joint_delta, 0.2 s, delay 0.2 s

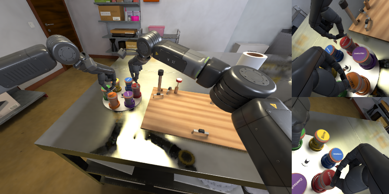R joints 111 5 -84 56 -98 65 -157, 666 63 131, 1 3 -100, 85 52 3, 5, tips 17 33 124, 15 62 125, 7 45 63, -10 43 55, -22 42 51. L joints 115 48 -88 95 94 -64 11, 579 172 131, 3 -1 -100, -79 61 -2, 6, tips 17 -32 124, 16 -60 125, 6 -45 63, -10 -43 56, -22 -42 51. Torso joints 176. Base. Head 0 30. Camera 173 2 416, 76 0 -65, 0 -100 0

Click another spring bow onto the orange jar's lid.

R501504500505500501502495t500513496i502486495m500500500r500500500l500500500 L500500500500500500500494t501485495i502514495m500500500r500500500l501501500 B500500500 E500499
